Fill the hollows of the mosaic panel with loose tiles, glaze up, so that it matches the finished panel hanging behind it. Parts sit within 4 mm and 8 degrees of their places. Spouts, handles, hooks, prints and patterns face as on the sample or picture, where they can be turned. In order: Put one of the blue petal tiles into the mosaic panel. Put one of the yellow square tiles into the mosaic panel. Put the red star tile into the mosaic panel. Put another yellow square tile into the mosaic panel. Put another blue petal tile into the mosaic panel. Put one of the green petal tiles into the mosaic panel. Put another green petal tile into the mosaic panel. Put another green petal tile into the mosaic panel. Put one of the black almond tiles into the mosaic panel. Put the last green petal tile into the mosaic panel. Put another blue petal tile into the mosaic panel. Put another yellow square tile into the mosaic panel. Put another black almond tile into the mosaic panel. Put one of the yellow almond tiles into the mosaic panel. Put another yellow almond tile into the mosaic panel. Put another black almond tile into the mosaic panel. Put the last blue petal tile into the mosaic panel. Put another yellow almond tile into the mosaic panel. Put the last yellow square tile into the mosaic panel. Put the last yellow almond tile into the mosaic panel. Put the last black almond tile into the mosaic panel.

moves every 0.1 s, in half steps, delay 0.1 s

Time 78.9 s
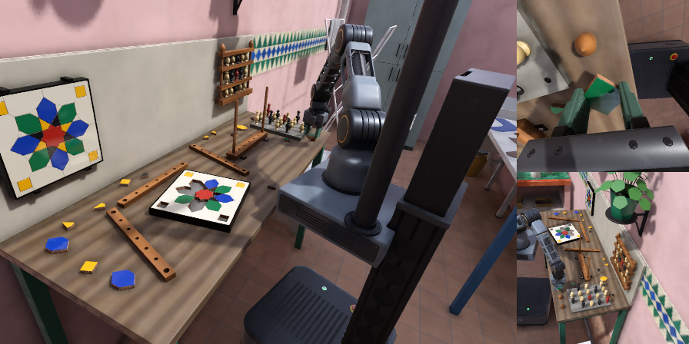C530 R577621566500600500584500445042e580514504

R426484431500478500500
R417486420500476500500
R413488416498474502500
R411492416498474502500
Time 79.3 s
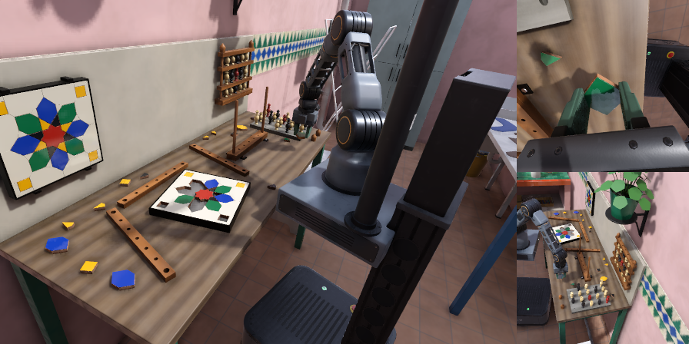C530 R562619552500600501591500458042e574507497

R411498416500474500500
R409500414500474500500
R409500414498474502500
R411500416498474502500
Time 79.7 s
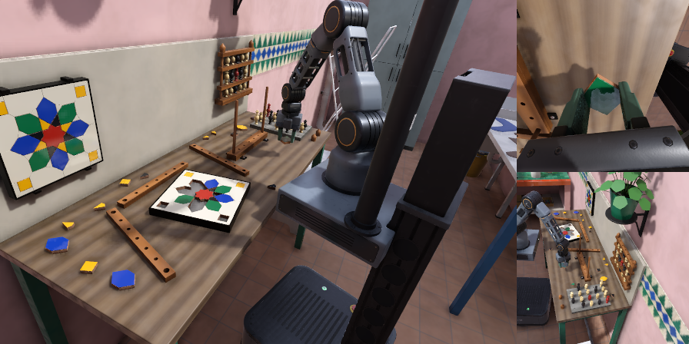C530 R541618530500600500598500479042e564501485

R411500416500474502500
R409500414500474500500
R409500414498474500500
R409500414498474502500
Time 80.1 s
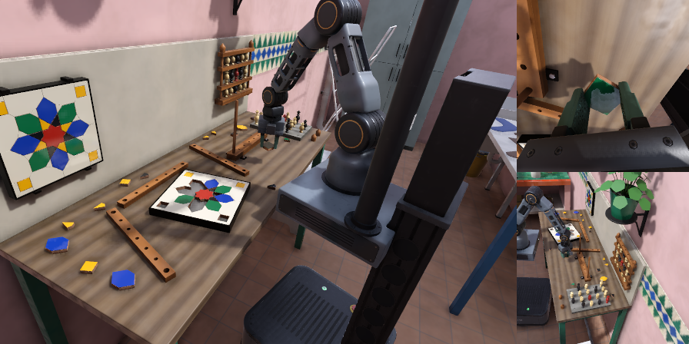C530 R522618512501600500600499499042e556499476

R409500414500474502500
R409500414500474502500
R409500416498474500500
R409502416498474500500
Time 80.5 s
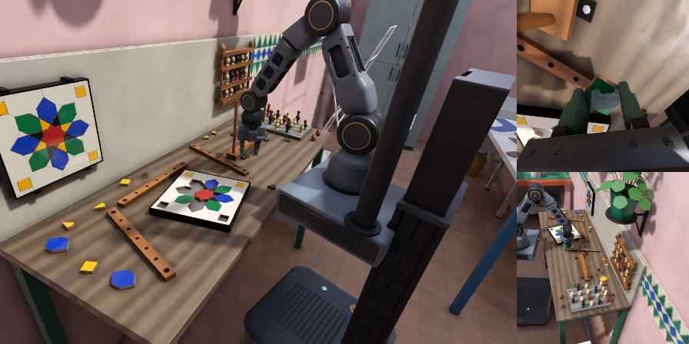C530 R504618493501600500598499518042e547500467

R409506414500474502500
R409510414500474502500
R409516414498474500500
R411520416498474500500
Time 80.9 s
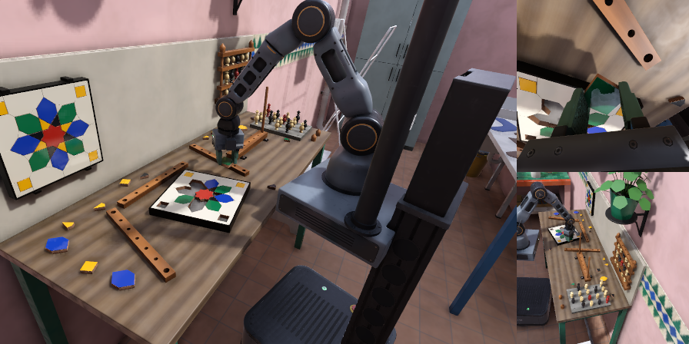C530 R487619477500600501594499535042e539503461

R417522420500476502500
R426520429500478502500
R444520449498484502500
R465522469498490500500
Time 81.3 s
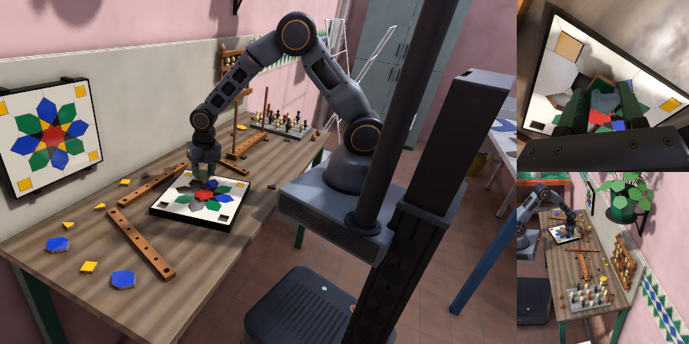C530 R471624461500600500586500550042e529511454

R483514486
hold
R498500502500500502500
R500500502
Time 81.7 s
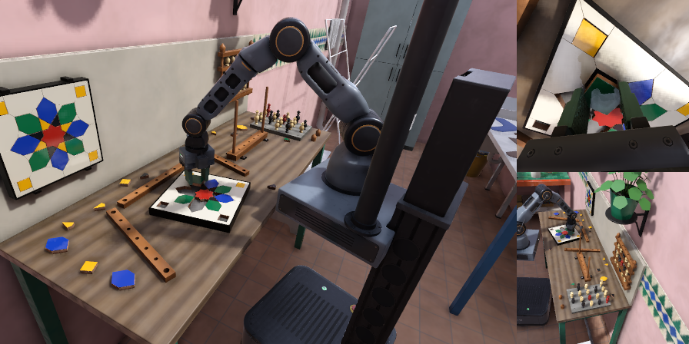C530 R468626458500600500585500553042e525514452

hold
R500500500
R498504500
R498510500
R500512500
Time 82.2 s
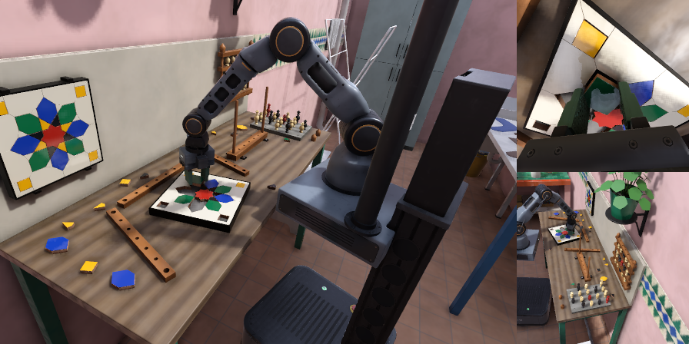C530 R468627458500600500585500553042e525514452

R500510500
R500508500
R500506500
hold
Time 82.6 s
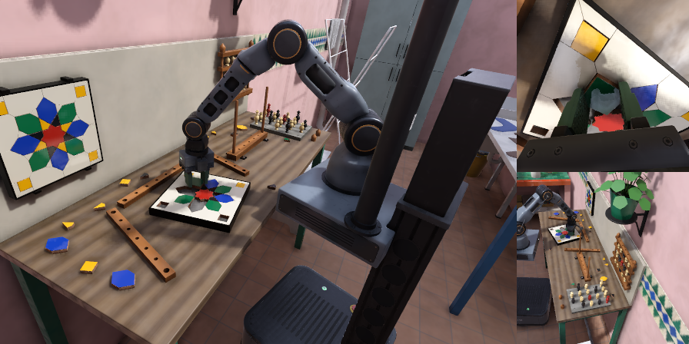C530 R468629458500600500585500553042e524516452

hold
hold
R500500500500500500510
R500500500500500500508
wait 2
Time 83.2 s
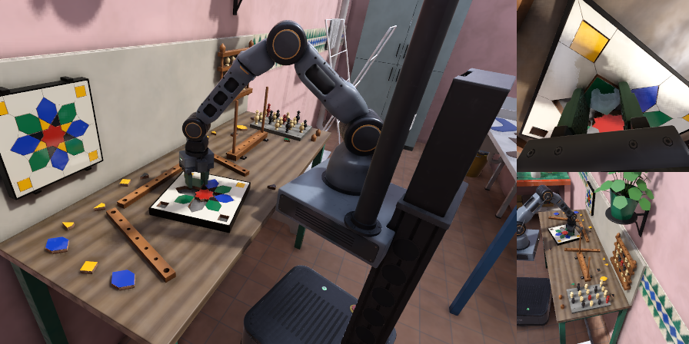C530 R468629458500600500585500553047e523516452

hold
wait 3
R500496500
R500482500e500482500
R500466500e500464500
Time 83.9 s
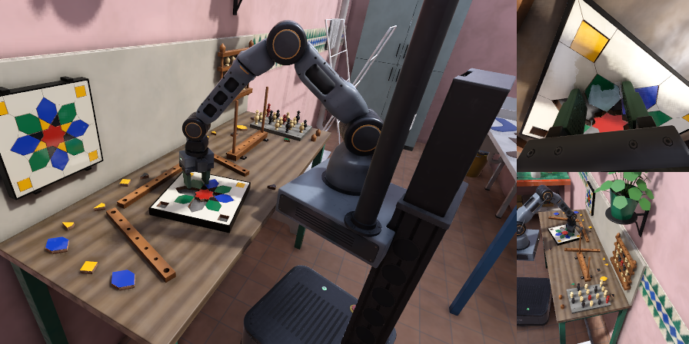C530 R468629458500600500585500553050e524516452

R500456500e500456500
R502460500e500458500
R500468500e498466500
R500484502
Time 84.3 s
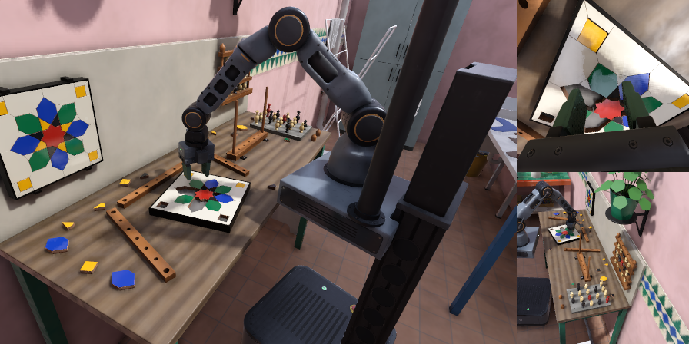C530 R468621458500600500585500553050e524507452

hold
hold
hold
hold
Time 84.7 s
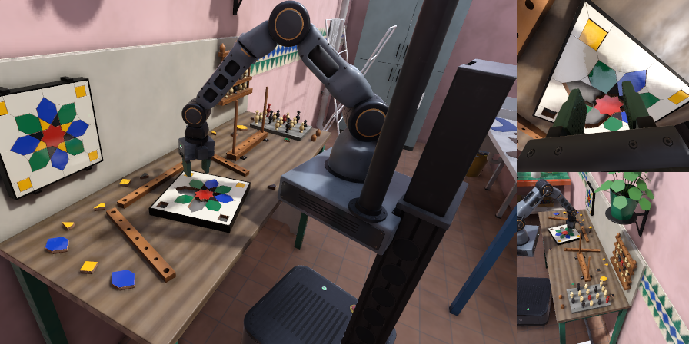C530 R468619458500600500585500553050e523505452

R511494509500504500500
R526488520500508500500
R547478536500516500500
R564474550500522500500
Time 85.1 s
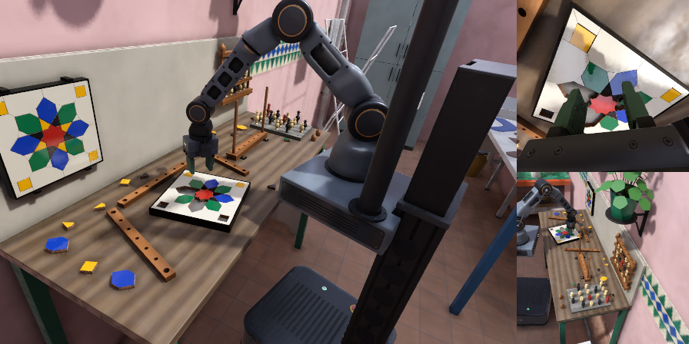C530 R471617461500600500587500549050e525504453

R577476563500528500500
R586484570500530500500
R590492572500532498500
R590496572500532498500
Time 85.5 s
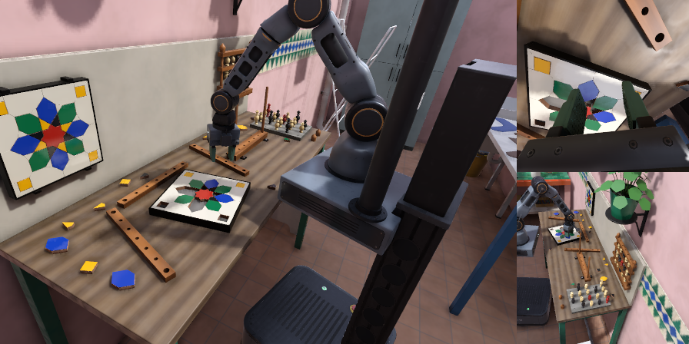C530 R488613475499600500595501530050e535495459

R590500572500532498500
R590500572500532500500
R590500572502532500500
R592502573502532498500
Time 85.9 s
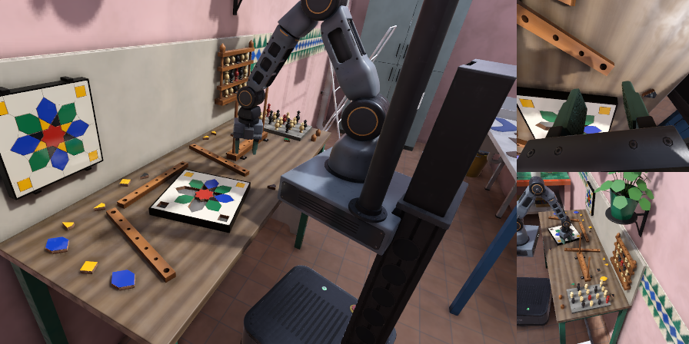C530 R508612490499600499600501506050e545491467

R592506574500532498500
R588510574500532498500
R582516568500530498500
R575520559502526498500
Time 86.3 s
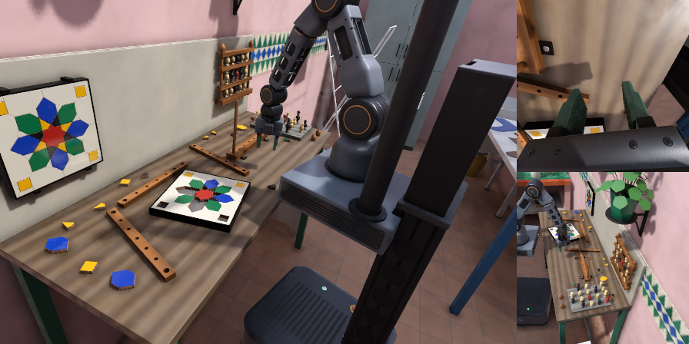C530 R526614506500600499598500482050e554489475

R556516545502518500500
R536510529500512500500
R517506516
hold
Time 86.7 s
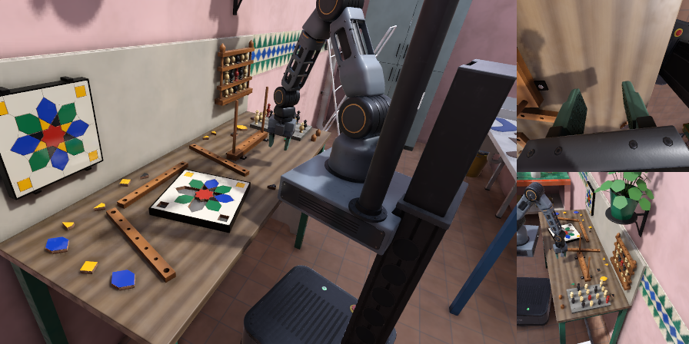C530 R537617514499600499595500469050e558491483

hold
hold
B500500502
B500500508
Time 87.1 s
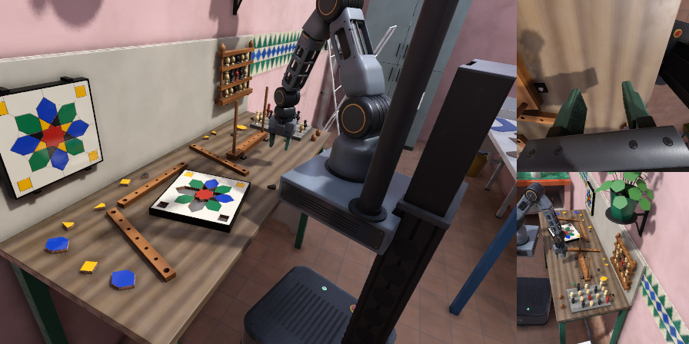C530 R537617514500600500595500470050e558491483

B500500517
B500500526
B500500535
B500500543
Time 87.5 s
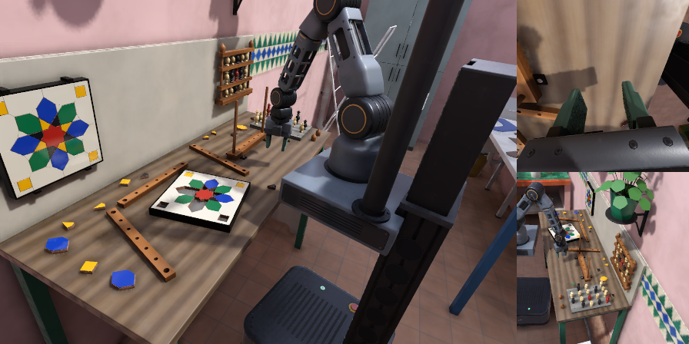C530 R533617511500600500597500475050e556491482

R498500498 B500500550
B500500556
B500500562
B500500568
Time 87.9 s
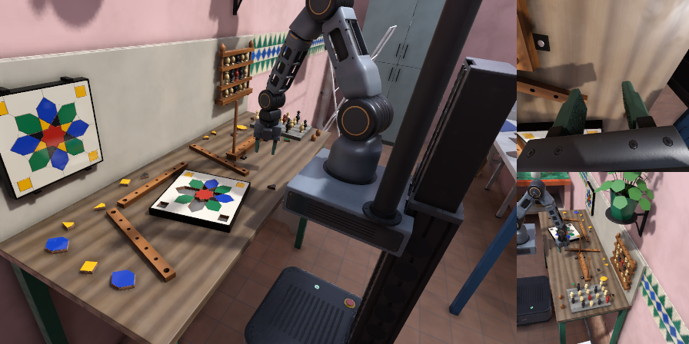C530 R520617498500600500600500493050e548491473

B500500573
B500500577
B500500580
B500500582
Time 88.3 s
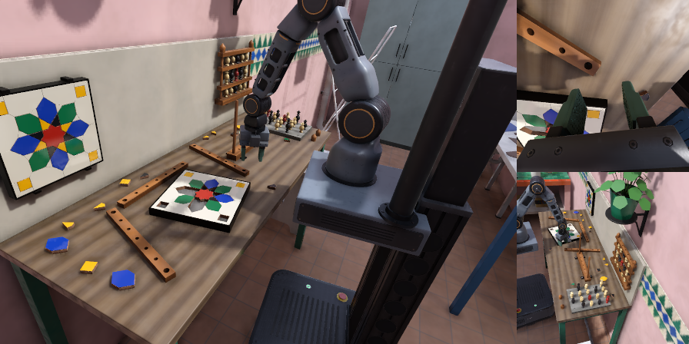C530 R508617480500600500599500516050e541491462

B500500583
B500500583
B500500582
B500500581
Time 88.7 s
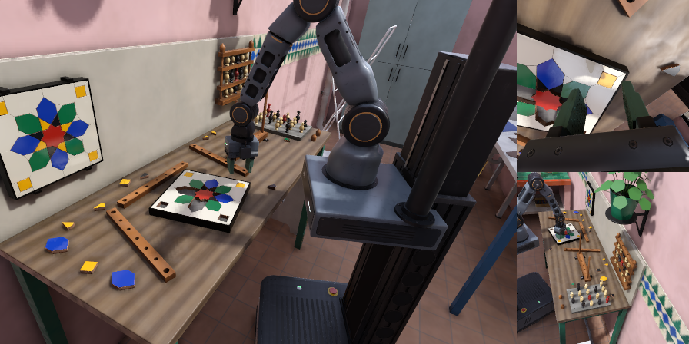C530 R500617457500600500592500540050e537491448

B500500578
B500500574
B500500569
B500500564
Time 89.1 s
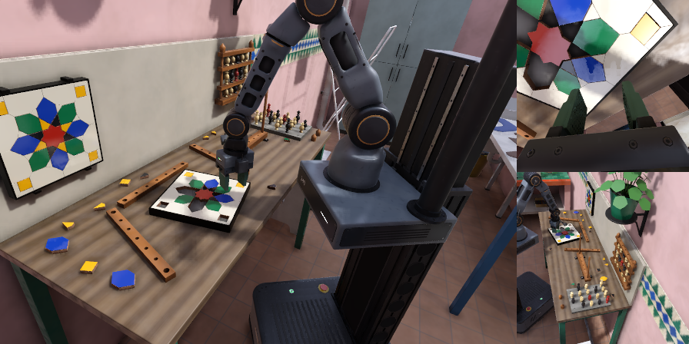C530 R498617438500600500582500557050e535491437

B500500559
B500500552
B500500544
B500500536
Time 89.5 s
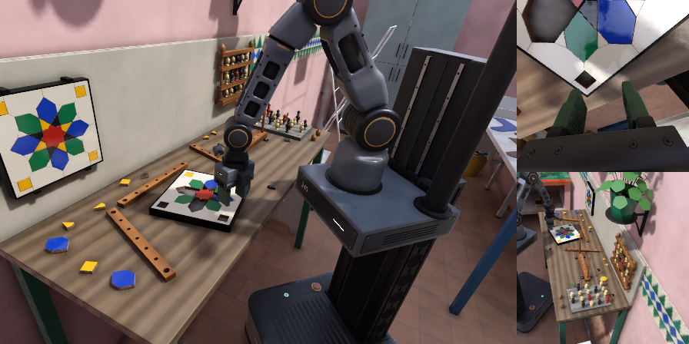C530 R499617420500600500570500571050e537491425

B500500528
R500500502 B500500519
B500500510
B502500506
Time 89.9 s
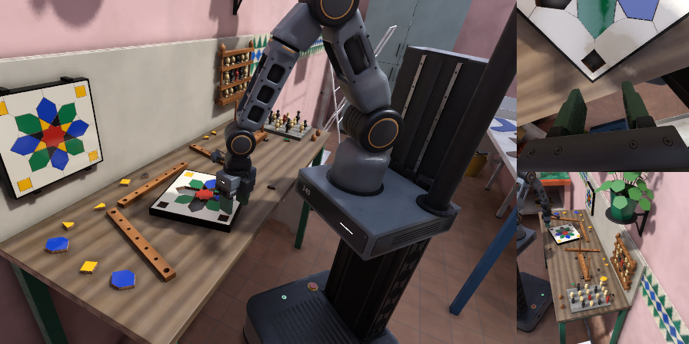C530 R500617414500600500566500576050e537491421

B510500513
R498500500 B522501528
R496500498 B533501545
B542502556
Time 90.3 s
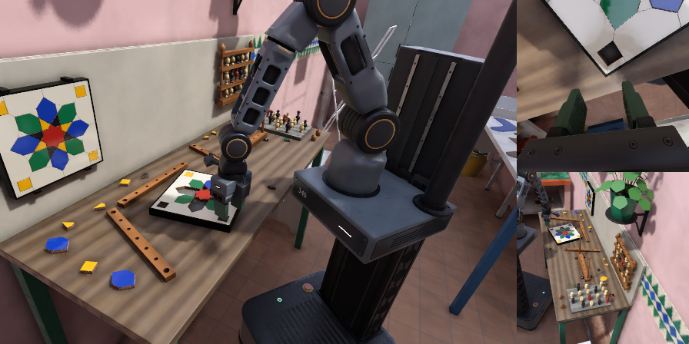C530 R496617406500600499561500579050e534491417

R500500498 B549503564
B553503570
B554503570
B552503567
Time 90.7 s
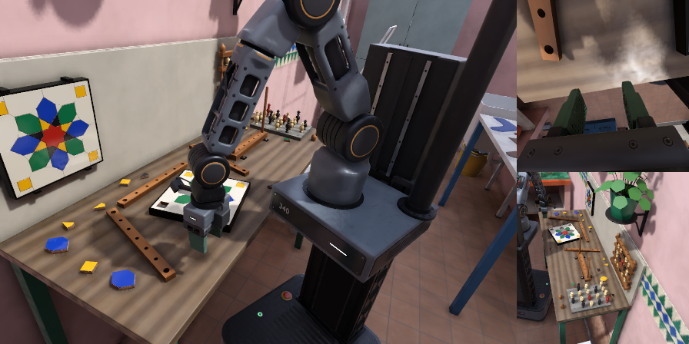C530 R485617372500600500542500591050e518491389

B547503561
B538502550
B528501535
B517501520
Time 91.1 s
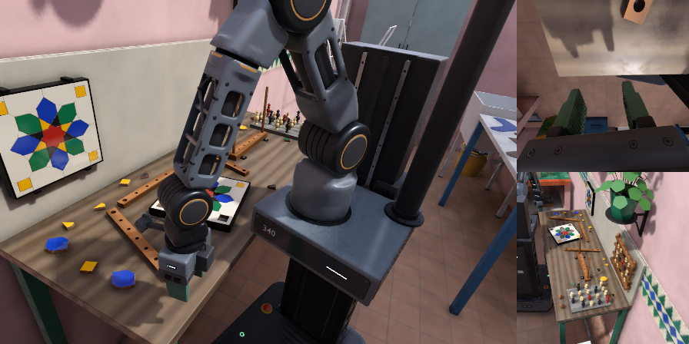C530 R481617347500600500527500596050e512491369

hold
R500500504
hold
hold
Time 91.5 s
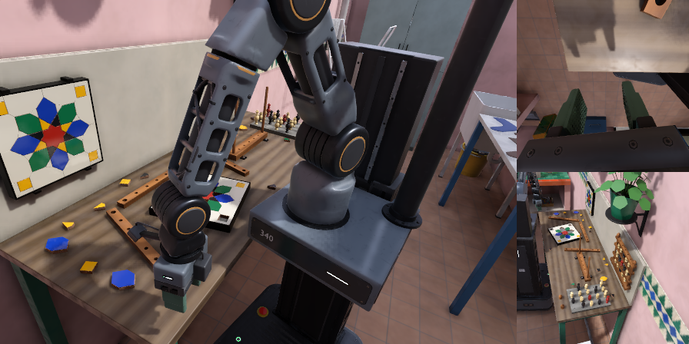C530 R481617345500600500526500597050e511491367

hold
R500498500
hold
hold
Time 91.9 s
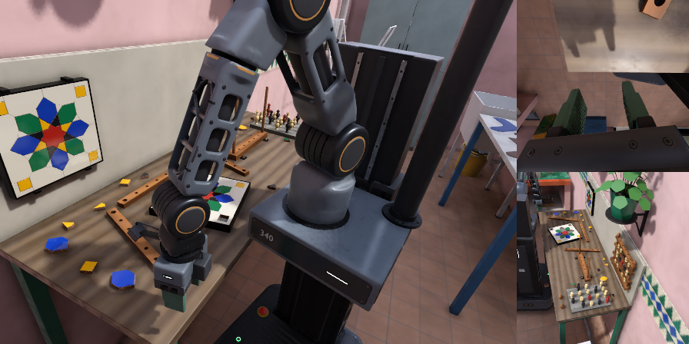C530 R481617345500600500526500596050e511491368

hold
R485504509500502500500
R468508517500504500507
R445514531500508500500
R426518544500512500500
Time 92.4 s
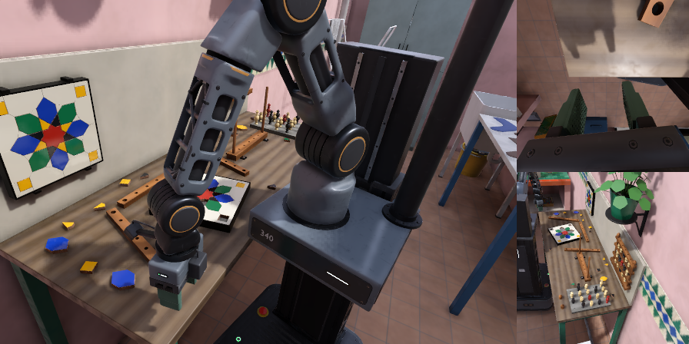C530 R478618347500600500528500596050e509492368

R411522552500514500500
R403524556500516500500
R407526554502516500500
R417524547502514502500
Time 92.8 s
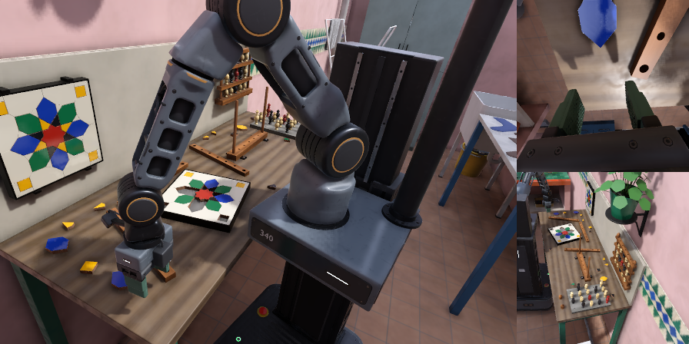C530 R460622357501600499537500593057e498499373

R439518535500510502500
R460512522
R481506510502502500500
R494502503
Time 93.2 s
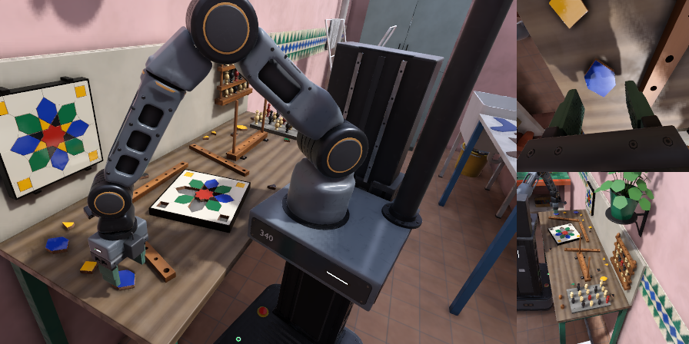C530 R446626364500600499544500590057e489505377

hold
hold
R500512496
R498524496500502500500
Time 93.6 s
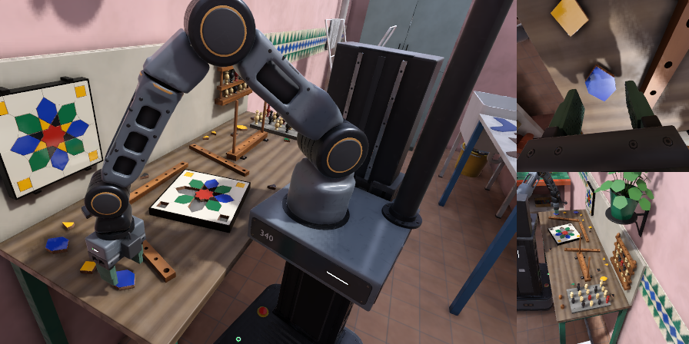C530 R445627365500600500544500590057e489507377

R498530498
R500528500498502502460
R500520500498500502460
R500510500500500500460
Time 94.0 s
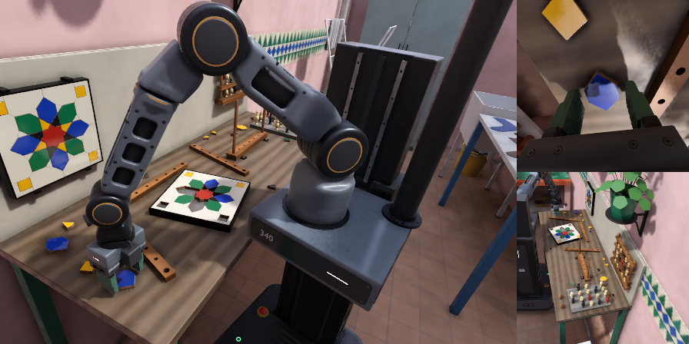C530 R445633364500600499546500589056e486510376

R500504500500500500460
R500502498500500500460
R500502500500500500490
R500502500500500500490
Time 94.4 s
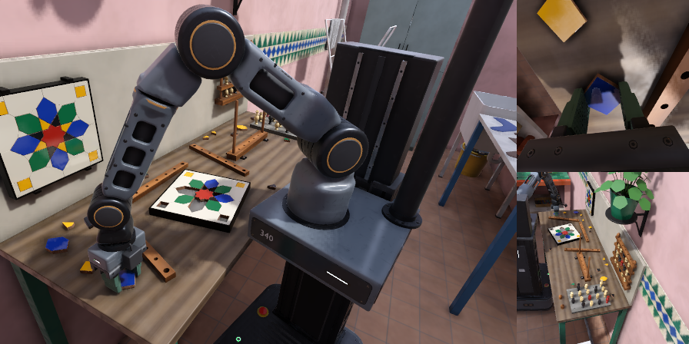C530 R445634364500600500546500589042e486511376

R500502500500500500490
hold
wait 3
R503486506500504500500
R510472519500512500500
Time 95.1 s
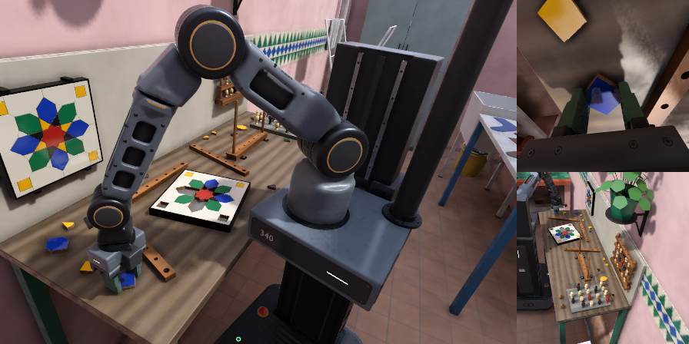C530 R445634364500600500545500589042e486511376

R520464544500526500500
R530468567500538500500
R536476586500548500500
R542486594500554498500
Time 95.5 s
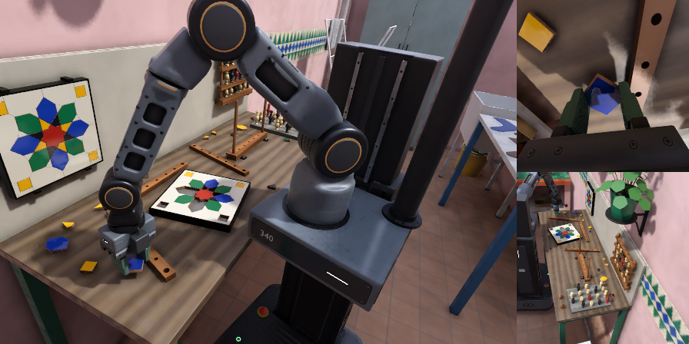C530 R449627373500600499561501579042e490504382

R544492596500558498500
R544496596502558500500
R544496596502556500500
R545496598500556498500
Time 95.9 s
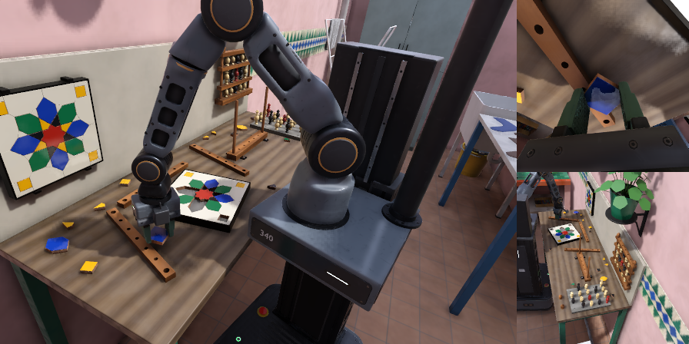C530 R459625396500600500590500543042e495498397

R543496598500558500500
R544500596502558500500
R542500592502554500500
R537502584500548498500
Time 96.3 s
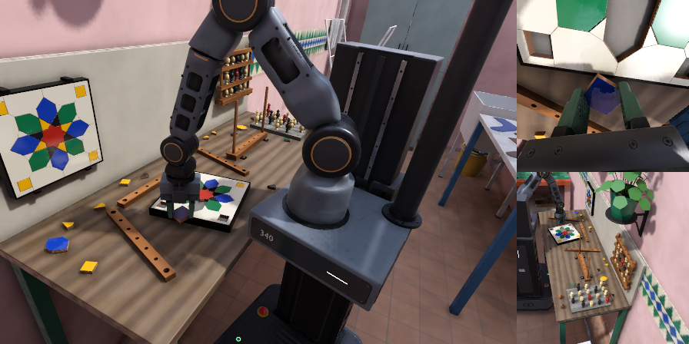C530 R467624414500600499600500506042e498496406

R529508563500534498500
R517514540500522500500
R507510517502510500500
R502502504
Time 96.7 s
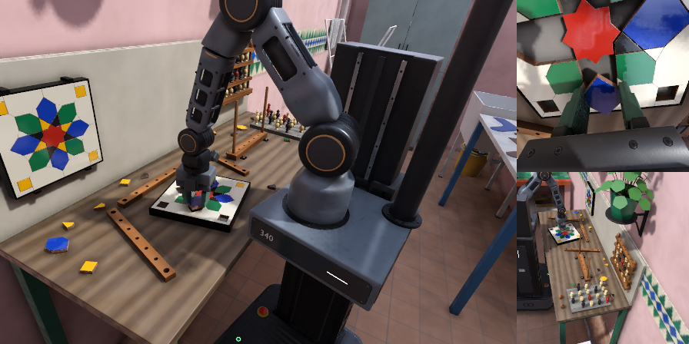C530 R473626428500600499598500478042e500497416

R500500500500500500500
hold
hold
R498504498
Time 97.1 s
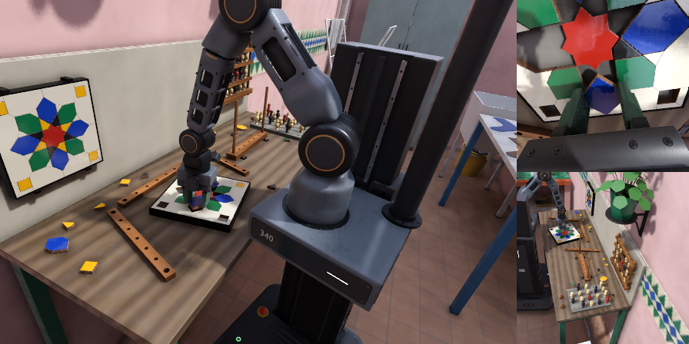C530 R473626428500600500598500478042e500497416

R498508498
R498512500500502500500
R498510500
R500508500
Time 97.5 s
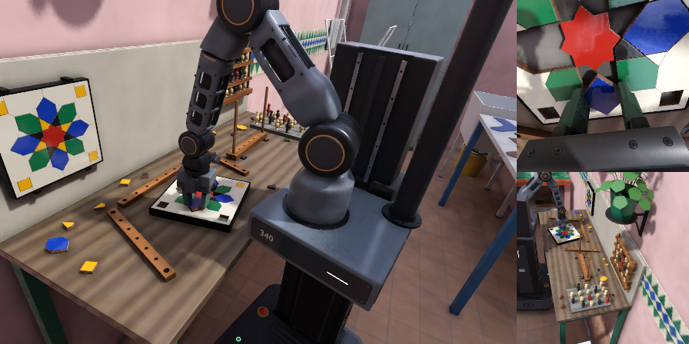C530 R473628428500600500597500477042e499498416

R500506500
hold
hold
hold
